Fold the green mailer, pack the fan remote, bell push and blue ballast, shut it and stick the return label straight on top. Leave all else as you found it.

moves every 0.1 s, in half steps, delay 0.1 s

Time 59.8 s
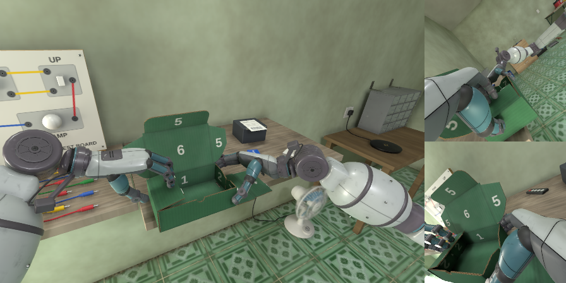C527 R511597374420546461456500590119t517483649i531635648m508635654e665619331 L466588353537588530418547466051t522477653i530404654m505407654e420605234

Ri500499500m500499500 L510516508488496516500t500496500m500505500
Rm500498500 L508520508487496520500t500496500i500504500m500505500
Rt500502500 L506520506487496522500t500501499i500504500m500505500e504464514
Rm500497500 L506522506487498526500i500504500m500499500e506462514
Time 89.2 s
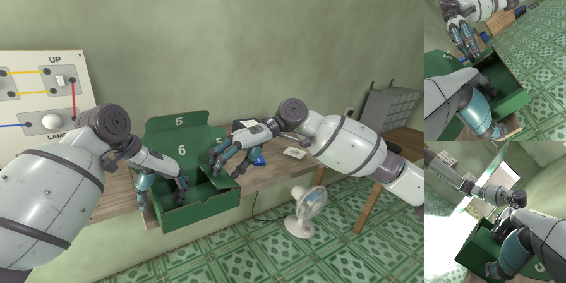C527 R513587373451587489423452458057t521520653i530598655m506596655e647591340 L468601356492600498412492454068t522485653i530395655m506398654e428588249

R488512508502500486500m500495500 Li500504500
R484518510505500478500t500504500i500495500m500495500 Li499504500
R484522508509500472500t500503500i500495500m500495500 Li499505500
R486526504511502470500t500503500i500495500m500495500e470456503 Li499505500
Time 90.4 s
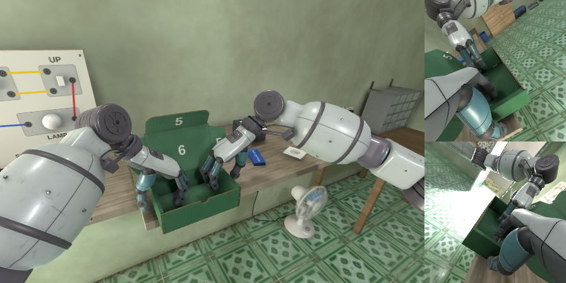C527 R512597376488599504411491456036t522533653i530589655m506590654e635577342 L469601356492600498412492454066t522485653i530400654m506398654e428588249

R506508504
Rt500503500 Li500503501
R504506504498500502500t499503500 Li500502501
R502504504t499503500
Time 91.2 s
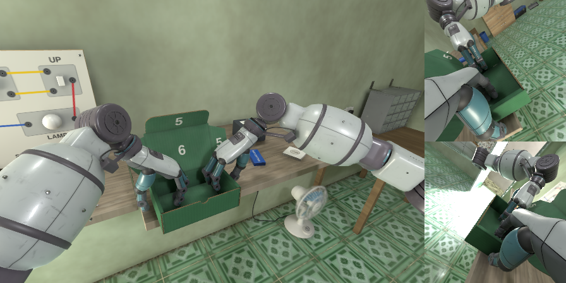C527 R513598377486599503411488456029t521541653i530590655m506590654e637578341 L469601356492600498412492454065t522485653i530401655m506398654e428588249

R502500504494500512500t500503500
R502500504494500512500t500503500 Li500499500
R502502504496500508500t500499500 Li500499500
R500500502498500504500t501510496i500490498m500496499
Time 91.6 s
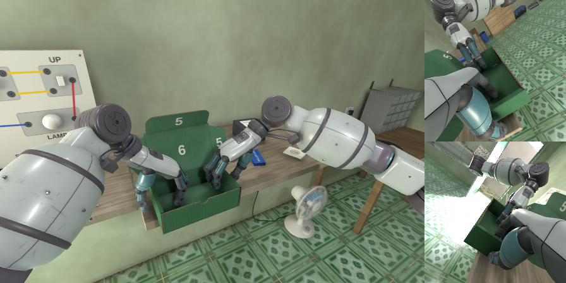C527 R513598377477597499412479456027t521544653i530590655m506590654e640582341 L468601356492600498412492454065t522485653i530401655m506398654e428588249

Rt502521492i500483496m500492498 Li500498500
Rt503529487i500478494m500489497
Rt503528488 Li500497500
hold
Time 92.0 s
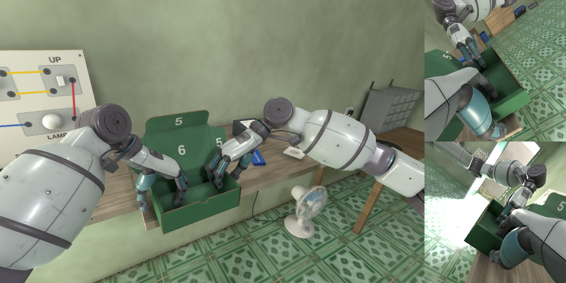C527 R514598377476597498413477457017t522548652i530584654m506585653e641583341 L469601356492600498412492454065t522485653i530401654m506398654e428588249

hold
R498500500498500502500 Li500496501
R498500500498500504500 Li500496501
R498500500496500506500
R500498500496500510500 Li500495500
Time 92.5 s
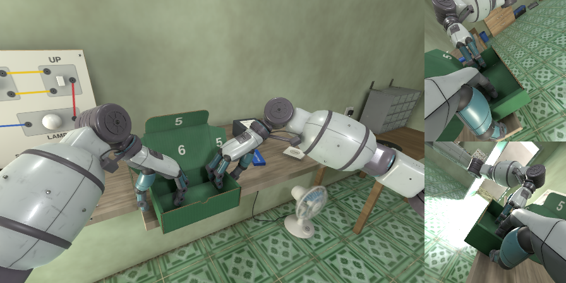C527 R514598377475597497413476457016t522548652i530584654m506585653e641584341 L468601356492600498412492454065t522485653i530400655m506398654e428588249

R500498500494500510500
R500498500496498510500
R498498500496498508500 Li500494501
hold
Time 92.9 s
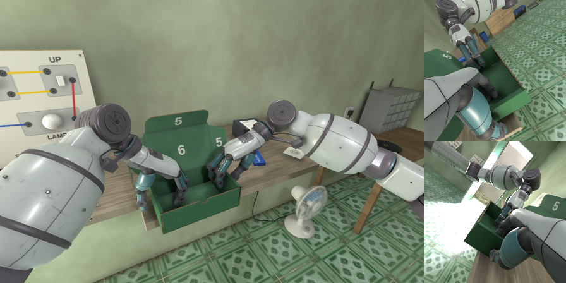C527 R514598377469595494415470458015t521549651i530584654m506585653e643587341 L468601356492600498412492454065t522485653i530400654m506398654e428588249

hold
hold
Li500493500
hold
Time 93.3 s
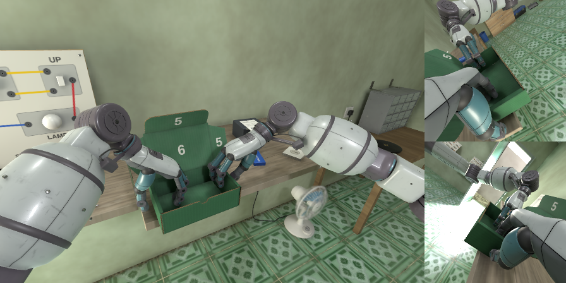C527 R514598377468594493415468458013t522550651i530582653m506583653e643588341 L468601356492600498411492454065t522485653i530400655m506398654e428588249

Li500492500
hold
hold
hold
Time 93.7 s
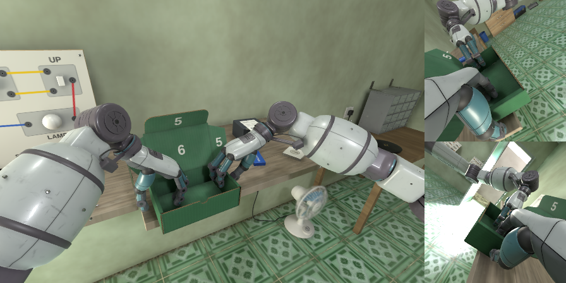C527 R514598377467594493415468458012t522550651i530581653m506583653e643588341 L468601356492600498411492454065t522485653i530400655m506398654e428588249

Li500492500
hold
R496498498500500502500 Li499491500
R496498498498500504500e502498500
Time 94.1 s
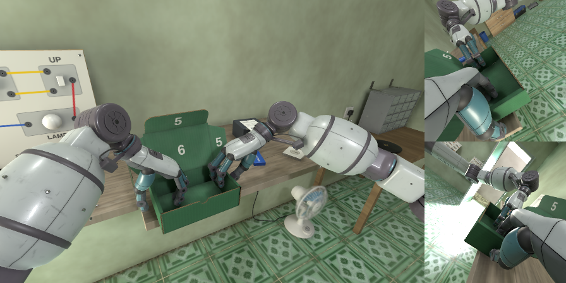C527 R514598377467594493415468458012t522550651i530581653m506582653e643588341 L468601356492600498411492454066t522485653i530400654m506398654e428588249

R496498500496500506500
R498498500496500508500t504524490m501495498
R498500500496500510500
R498498500494498512500
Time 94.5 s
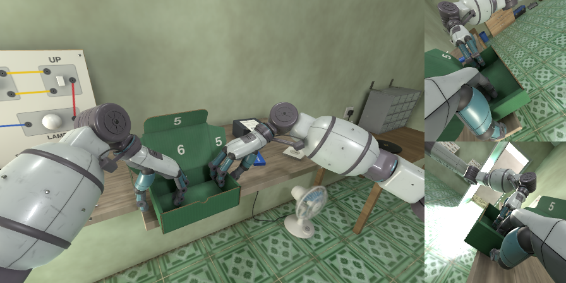C527 R514598377465593492416465459011t522551651i530581653m506582652e645588341 L468601356492600498411492454066t522485653i529400654m506398654e428588249

R496498498494498510500 Li500491500
Li500490501
R494498498498500504500t503523490i499488496m500494498
Ri499488497
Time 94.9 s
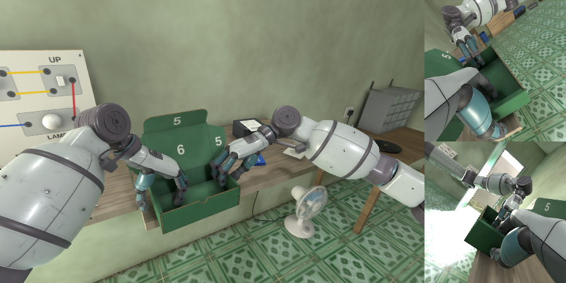C527 R515598378460591489418459460006t522553650i530578652m507581652e646591341 L468601356492600498411492454065t522485653i530400654m506398654e428588249

hold
hold
Li500489500
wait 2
R492500496502498496500 L502512502i501489499
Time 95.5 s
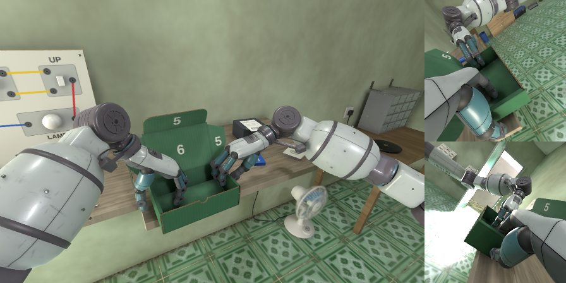C527 R515598378459591489418458460006t521552651i529577653m506580652e646592340 L468601356492600498411492454066t522485653i530400655m506398654e428588249

R490500496506498488500 L500508502i501488499
R488500494513500478500 L498494502
R488498494517500470500t504523490i500487496m500494498e472444503 L494478506i500493500
R490500494519500467500e466438503 L489468518500498502500i500501500
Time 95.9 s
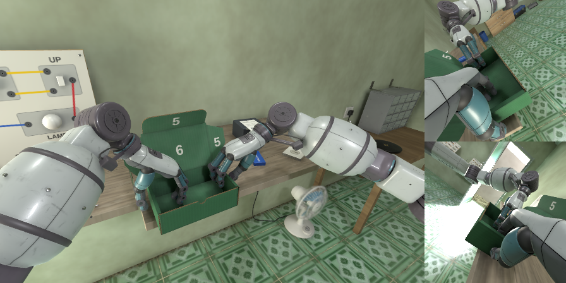C527 R514598377469595494415470458005t522554650i529578653m506580652e644588341 L468600356492600497412491454071t522485653i530389654m506398654e429587249

R492500500519500467500e462442501 L481470533i499508500
R488504512515500470500e450452502 L472484551500500502500i500509500
R481504529511500478500e446466502 L468496565i500507500
R473506549506502486500e436478504 L468504569
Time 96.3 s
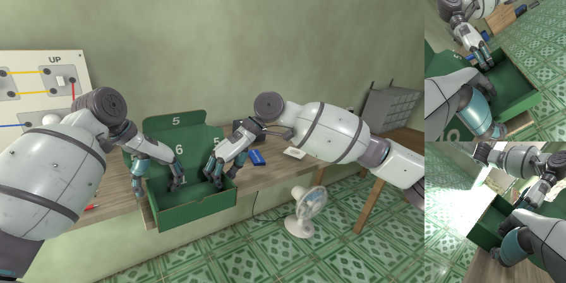C527 R512598378490599505411493455004t523554651i529578653m506578651e635577342 L463595364491600497412491454067t521485653i530397654m506398654e433582255

R468504563t502523490i500485495e430488504 L470510565
R466504567e428496502 L477520545
R468504563e432496498 L487528526
R475506545 L494530512502502502500
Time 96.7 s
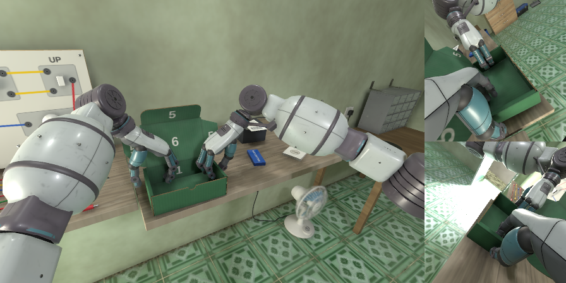C527 R506598391494600506410497456004t522554651i530577653m506578651e621573342 L458598375491600497412491454066t521485653i530399654m506398654e444578265

R483506528 L498522504
R494506514502502500500 L500512500
hold
hold
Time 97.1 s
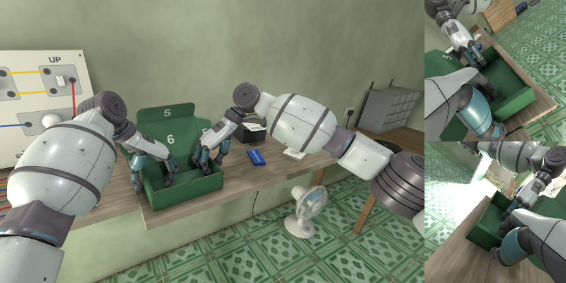C527 R503598396494600507410498456004t522554651i530577653m506579651e613573342 L458601376491600498411491455066t522485653i530399654m506398654e444580265

hold
R500504504t501512495i500493498m500497499
Rt500501500i500499500m500499500 Li500500501
Rt500499500i500501500m500501500
R500504502
R500504502t500500499i500501500m500501500
Rt500499500i500501500m500501500
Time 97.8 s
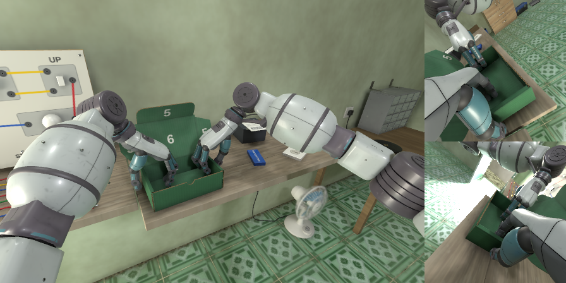C527 R503598396494600507410498457008t522552652i530579653m506580652e613573342 L458601376491600498411491455066t522485653i530399655m506398654e444580265

Rt500498500i500503500m500503500
Rt500497500m500503500
Rt500498500m500502500
Rt500494501i500501501m500502501
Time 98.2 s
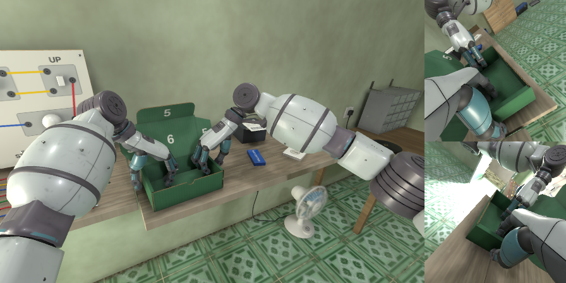C527 R503599396494600507410498457012t522550651i530582653m506583652e613573342 L458601376491600498411491455066t522485653i530399655m506398654e444580265

R500498500t500489502i500501501m500502502 Li500500499
R500486500t500488501
R498470500m500500502
R494442496500500498500t500496500i500499500m500499501 Li500499500
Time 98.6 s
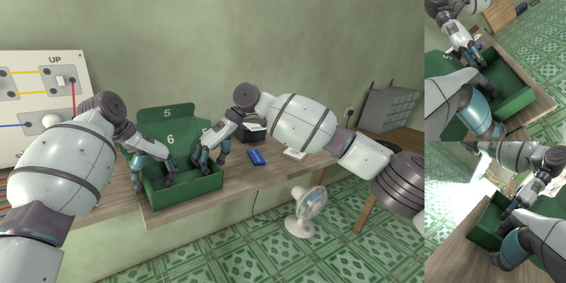C527 R504598396494600507410498457024t522540653i530583654m506586653e613572342 L458601376491600498411491455066t522485653i530399654m506398654e444580265

R492420492500500496500i500498500m500498500e472450487
R494416492500500496500m500498500
R502434496t500499500m500497500
R512466504498500498500m500497500
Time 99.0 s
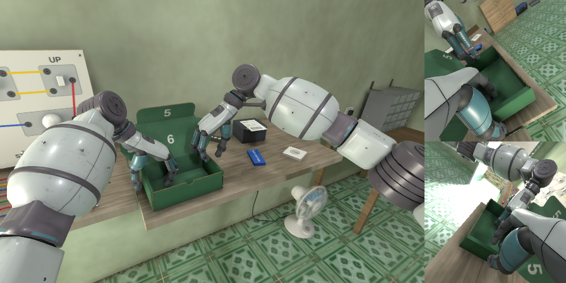C527 R503583395496600507410499457027t521536653i530581654m506584654e608564340 L457601376491600498411491455066t522485653i530399654m506398654e444580265

R522488513 Li500499501
R522510513
R516522508
R506530504
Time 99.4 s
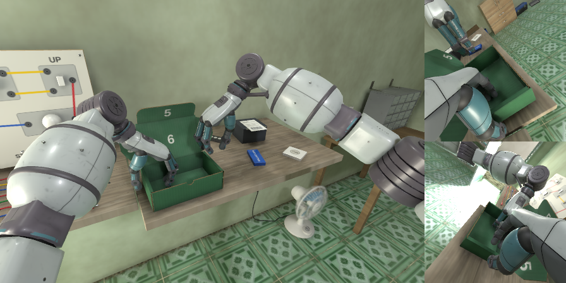C527 R506579396497600506410500457026t521535653i530581654m506581654e608562340 L458601376491600498411491455066t522485653i530399655m506398654e444580265

R500532502e514510502
R498532500
R500530500
R502528502
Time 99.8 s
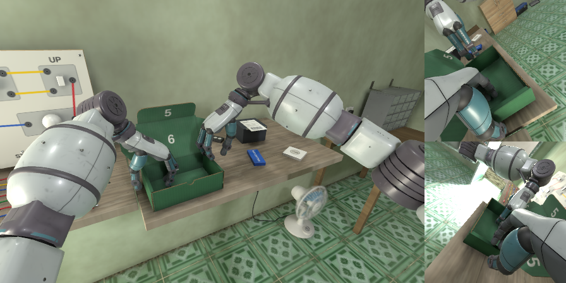C527 R507585396497600506410500457025t521535653i530581654m506581654e611565340 L458601376491600498411491455066t522485653i530398655m506398654e444581265

R502534504i500501501
R502534504
R502536504 Li500501499
Ri501503502m499500501
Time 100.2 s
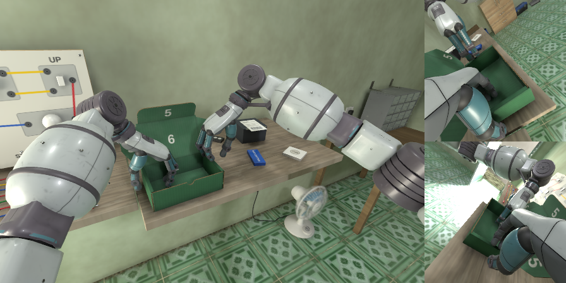C527 R506586396495600506410498457024t521535653i529579653m506581654e612567341 L458601375491600498411491454067t522485653i530398655m506398654e444581265

hold
Li501501500
Ri502504502m500501501
R502534506i502505502
R502526504m500502501e496522504 L500496504e508504504
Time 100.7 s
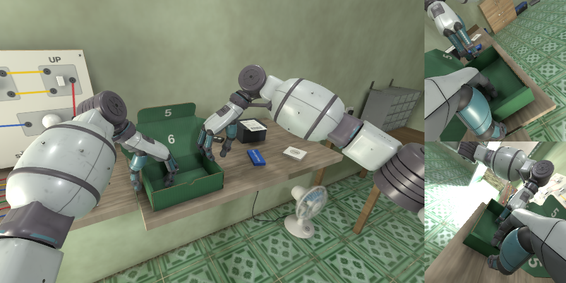C527 R507586396494600506410497457024t521535653i529579654m506580654e612567341 L458601375491600498411491455066t522485653i530399654m506398654e444581265

R502512502i502505502e486530502 L500480502e518502509
R502492502m500501501e478522497 L502464502i499500500e526490511
R502466500502500496500i501504501e470506493 L500448500e532476513
R500448498i500501500e466492489 L502444498e534470513
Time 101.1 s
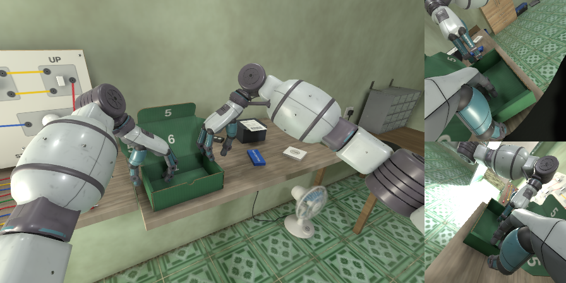C527 R507584396496600506410499457027t521535653i531583656m505582655e610570341 L458596376491600498411491455066t522485653i530399654m506398654e447580267

R500450496i499498499e470482487 L502452498e528466507
R500462500502500498500m500499499e478478487 L502464500e524466503
R500470502i499498499e482476487 L498470502e520468501
R500472502e484476488 L500472502e520470501
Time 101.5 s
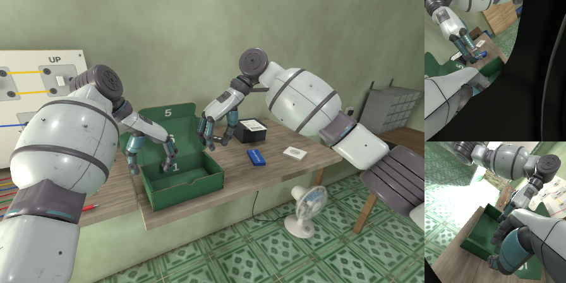C527 R507575396496600507410500457026t521535653i530582655m506581655e604568339 L458586375491600498411491455066t522485653i530399654m506398654e452573268

R500472498e486476488 L500472500e518468499
R500468498e484472488 L500468500e520464501
R500468500e482470485 L500466500e520464499
R498468500e482470485 L502468500e520464501
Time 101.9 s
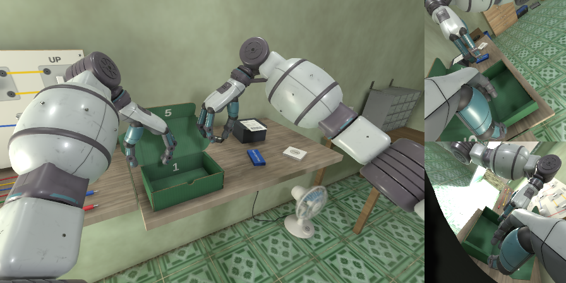C527 R507568396497600507410500457025t521535653i530581655m506581654e601562337 L458580375491600498411491455066t522485653i530399654m506398654e457566269

R498470502e484470486 L500472502e520464499
R500472502e484470486 L498472502e520464499
R500472500e484472488 L500470502e522462499
R500468500e482470485 L500468500e520462501
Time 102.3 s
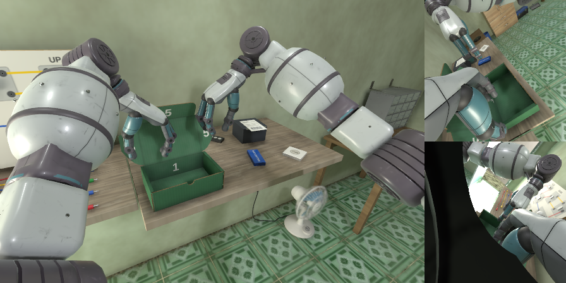C527 R507562396497600507410500457025t521535653i530581655m506581654e597556334 L458573375491600498411491455066t522485653i530399654m506398654e461558269

R500470500e484470486 L500470500e520462501
R500474502e482470485 L500472500e522462501
R498472502e478468483 L500472502e526458503
R498476502e478470483 L498476502e526458503
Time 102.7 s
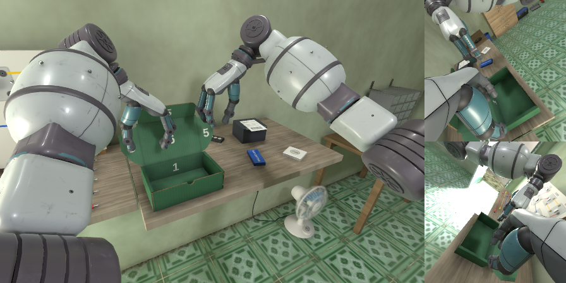C527 R507556396497600507410500457025t521535653i530581655m506581654e594550331 L458567375491600498411491455066t522485653i530399654m506398654e465550270

R498488502e480482487 L500486502e522470503
R500500502e486498492 L500500502e510490504
Le504504502
hold
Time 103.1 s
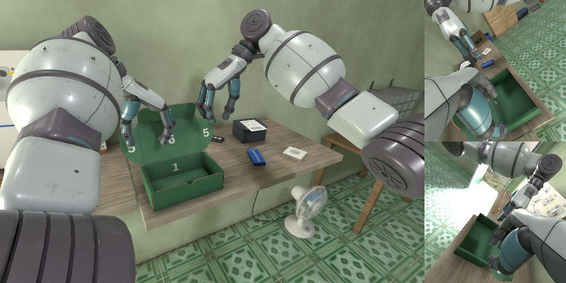C527 R507554396497600507410500457025t521535653i530581655m506581654e590546329 L458565375491600497411491455066t522485653i530399654m506398654e470544270

hold
R500494498500500500500
R502494498498504500500t500496501i500503500m500504500 L500494496500496498500t500497500i500503500m500503500
R504492502498514500500t500492501i500507500m500508500 L500496490500486492500t500493500i500507500m500506500
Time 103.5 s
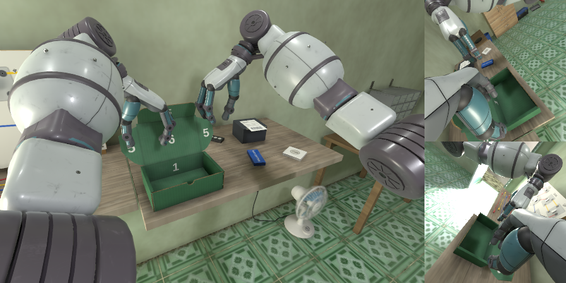C527 R507554397497600506410500457025t521535653i530581655m506581654e590547329 L458565376491600497411490455066t522485653i530399654m506399654e470544271

R510486506498530500500t500490500i500510500m500510500 L499496482498474486500t500490500i500510500m500509500
R516478508498546500500t500489500i500511500m500511500 L495492472497460478500t500489500i500511500m500511500e431568454
R524472509498556500500t500489500i500511500m500511500 L495486466497452472500t500490500i500506500m500510500e418566437
R528468509496560500500t500488500i500511500m500511500 L495484460497448468500t500495500i500503500m500501500
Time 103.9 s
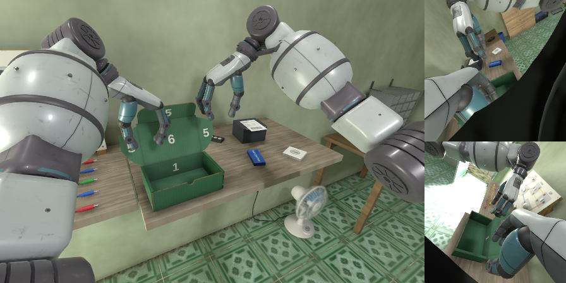C527 R510551398499600505402500481049t521524653i530593655m505593654e595550330 L458564372502600495423499436044t522474653i529411654m506410654e462554266

R530468509496562500500t500488500i500511500m500511500 L495484460499446466500t500503500i501500500m499500500
R534470513496562502500t500488500i500511500m500511500 L491486462499444466500t500501500i500503500m500502500
R532474513498558502500t500489500i500511500m500511500 L485486464497444466500t500499500i500501500m500501500
R526478509498546500500t500489500i500511500m500511500 L483486463497446466500t501486498i500507499m500504499
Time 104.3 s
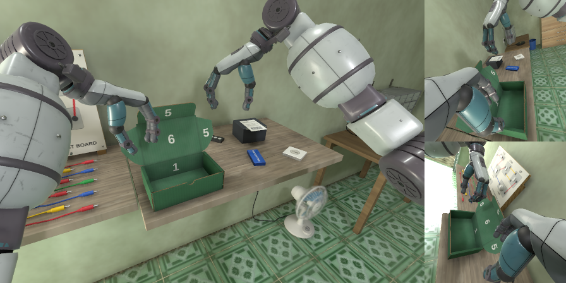C527 R516544400500600502403500525078t521509654i530607655m505607654e605554332 L457560364526597499454512412040t522473653i530413654m506412654e448570253

R520484505498532500500t500489500i500511500m500511500 L481486463497446466500t500499500i500500501m500501500
R510492502500516500500t500489500i500511500m500511500 L479486461497446468500t500501500i500499500m500500501
Rt501489499i500509500m500511500 L477486461497446468500t499504501i500498501m500501501
Rt501490498i500509499m500511500 L475488461497446468500m500501500
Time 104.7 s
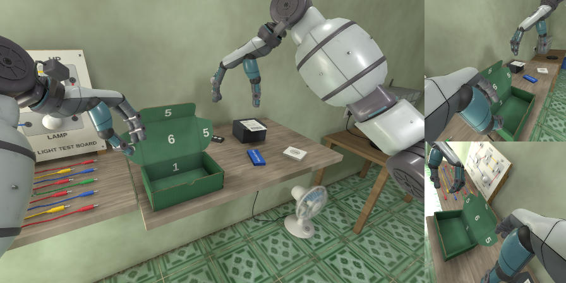C527 R519541401501600501410500543107t521495654i530622655m505621655e610555333 L454556356546588512494516401035t522469653i530414654m506413655e441584241

Rt500490497i500509497m500511498 L471490459497446468500i500501500
Rt500492497i500507497 L471488457497446468500
Ri500506497 L469488455497446468500
Ri500507497 L467490455495446470500
